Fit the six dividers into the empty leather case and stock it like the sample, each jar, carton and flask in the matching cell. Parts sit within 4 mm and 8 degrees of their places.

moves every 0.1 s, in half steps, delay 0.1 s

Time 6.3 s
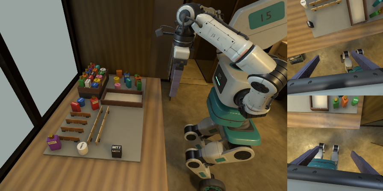C538 R570597475500600500518500598128e622546526 L537588383500600500518500598128e595552347

hold
R500496500 L500496500
R500486500e500486500 L500486500e500486500
R500474500e500472500 L500474500e499472498
R500462500e500462500 L500462500e500462500
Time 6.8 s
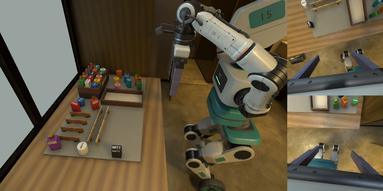C538 R570594475500600500518500598128e622543526 L537585383500600500518500598128e595548347

R500454500e499460498 L500454500e499458504
R500450500e499458498 L500450500e500456506
R500456500e499458498 L500456500e499458503
R500460500e500458500 L500460500e499460498
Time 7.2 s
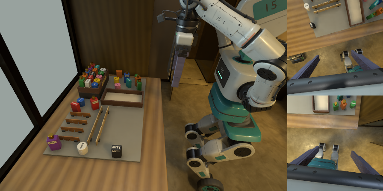C538 R570583475500600500518500598128e622534526 L537575383500600500518500598128e595539348

R500458500e500458500 L500458500e500458500
R500458500e500458500 L500458500e500458500
R500460500e500458500 L500460500e500460500
R500462500e500460500 L500462500e499460498
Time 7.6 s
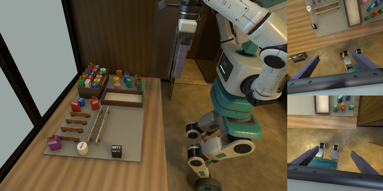C538 R570574475500600500518500598128e622524526 L537565383500600500518500598128e595530348

R500460500e500460500 L500460500e500460500
R500460500e500460500 L500460500e500460500
R500460500e500460500 L500460500e500460500
R500460500e500460500 L500462500e500460500
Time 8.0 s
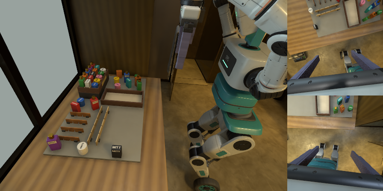C538 R570565475500600500518500598128e622515526 L537556383500600500518500598128e595521348

R500466500e501462502 L500466500e501462497
R500476500e499464504 L500474500e502464493
R500488500e499478504 Le500480494
hold
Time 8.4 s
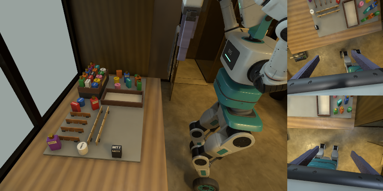C538 R570559475500600500518500598128e622509526 L537551383500600500518500598128e595515347

L500500500
hold
hold
hold
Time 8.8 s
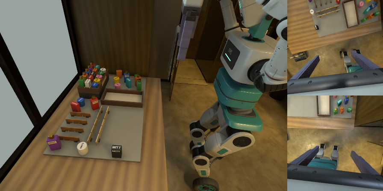C538 R570560475500600500518500598128e622508527 L537551383500600500518500598128e595514346

L499498498
L499498492498500501500
L499494479497500503500
L500492466496498506500e520494491
L503490454494498506500e529490487
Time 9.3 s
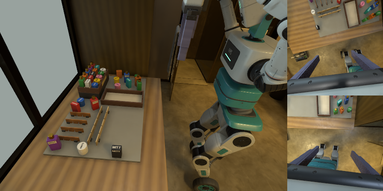C538 R570560475500600500518500598128e622508527 L536550381499600499518501598128e596514346

L505486443492498507500e533490484
L507482430491498510500e538490482
L511482418491498510500e545492477
L516482407490496508500e549494476
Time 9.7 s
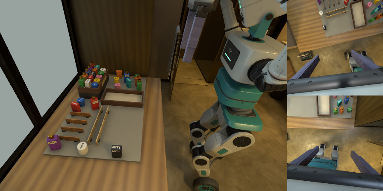C538 R570560475500600500518500598128e622508527 L538547366492599493516509598128e606512341

L523484398488496508500e554498474
L531486391488496507500e561502469
L538490382489496506500e563504469
L547498377489498504500e567510467
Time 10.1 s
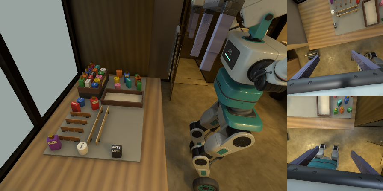C538 R570559475500600500518500598128e622508527 L542544346487598486513516598128e615512336

L556508378490498501500e568518465
L563518380491500499500e568524465
L568530382e568530465
L570542388496502495500e564536466
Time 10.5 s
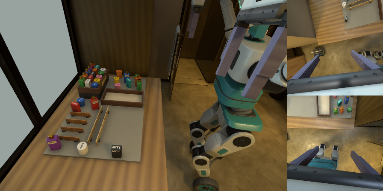C538 R570560475500600500518500598128e622508527 L556547316485597479512523597128e634518325

L571554396499506492500e561540468
L569566407501508491500e556546467
L566576419503512490500e552552468
L562584431505514490500e545556471
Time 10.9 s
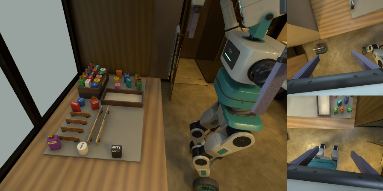C538 R570559475500600500518500598128e622508527 L571560294488597481518521596128e647529318

L554590444505518490500
L544594457505520490500
L535594468507522489500e524558479
L529594481507524489500e518560479
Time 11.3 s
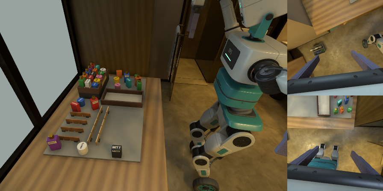C538 R570559475500600500518500598128e622508527 L582580282493599487533515593128e654542312

L520590491507526491500e512558481
L512584498508526493500e507552485
L507576502506526494500e502546487
L503568508506524494500e498542488
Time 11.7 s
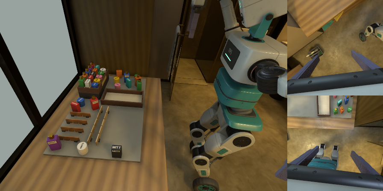C538 R570559475500600500518500598128e622508527 L586598280496600493550508586128e656552309

L500560511505522496500e499540490
L496552512505522496500e497534492
L496542512503518497500e495530493
L495534510504514499500e494526494
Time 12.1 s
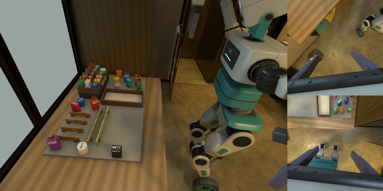C538 R570559475500600500518500598128e622508526 L586613283499600498566502575128e656562307

L496526508502512499500e494518496
L498518505502510499500e499514498
L498508505
hold
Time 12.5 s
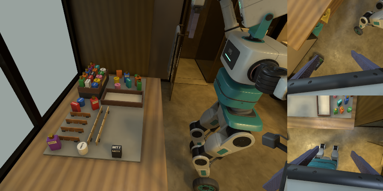C538 R570559475500600500518500598128e622508526 L585618284500600500572500569128e656565306

L500500500
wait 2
B501500496
B502500485
B504500470
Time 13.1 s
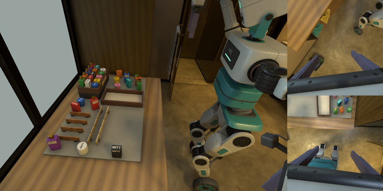C538 R571559475500600500519500598128e624508527 L583618285500600500573500569128e653565306

R499500503 L496500501 B506500455
B508500444
R501500502 L497500503 B509499436
R501500502 L499500503500502500500 B509499431
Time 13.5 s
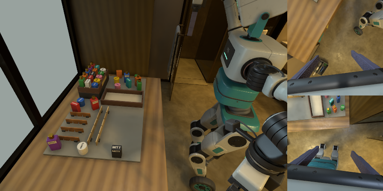C538 R574559488500600500533500594128e636508532 L559618298500600500582500557128e628565309

B509499431
B508500436
B507500444
B506500454
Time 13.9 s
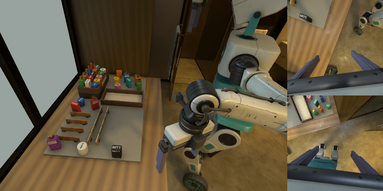C538 R583559505500600500552500586128e652508535 L529618322500600500592500538128e599565318

L501500497 B505500468
R499500498 L501500497 B503500484
B504500491
L503500497500498500500 B512499483
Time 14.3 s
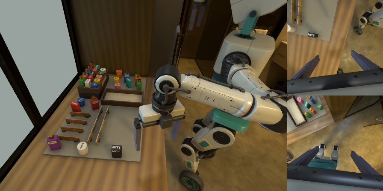C538 R587559511500600500559500581128e656508536 L518618334500600500595500531128e590565323

L501500502 B525499467
B537498452
L494500506 B545498440
B549497434
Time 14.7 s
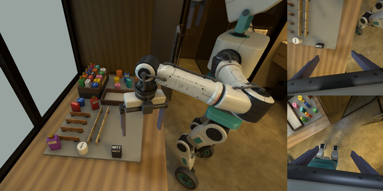C538 R586559522500600500566500575128e657508541 L502618352500600500597500523128e573565334

R503500501 B549497434
B546497438
L500500500 B539498447
B529499460
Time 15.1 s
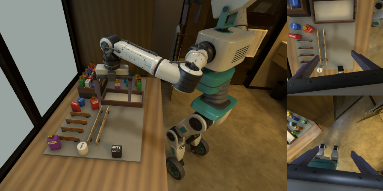C538 R588560550500600500581500559128e662508553 L468618403501600500600499501128e530565372

B517500476
L502500495 B506500491
R501498496 L504500492
R499498496
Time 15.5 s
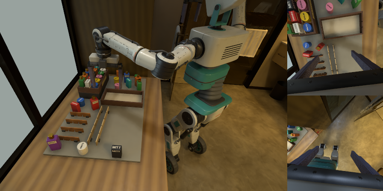C538 R590560558500600500584500554128e663508555 L460618418500600499600499495128e524565380

hold
L499500503
hold
hold
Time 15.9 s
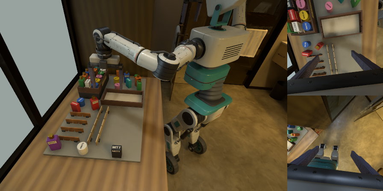C538 R590559557500600500584500554128e663508555 L461618417500600500600500495128e525565380

L496520484500500500484
L493542464500500500460
L490562444500500500460
L488576432500500500460
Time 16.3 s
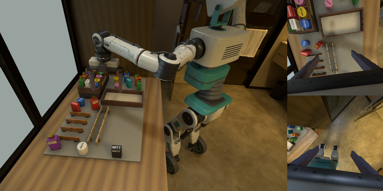C538 R590559557500600500584500554128e663508555 L460623413500600500600500495128e526565379

L487582428501500502460
L485584429501500502460
L488580430498500501460
L488572438498500501467e496524499
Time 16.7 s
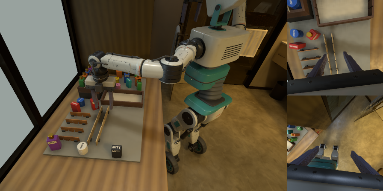C538 R590559557500600500584500554128e663508555 L457640398500600501600500495055e529568377

L491556458
L497538480
L500520494
hold
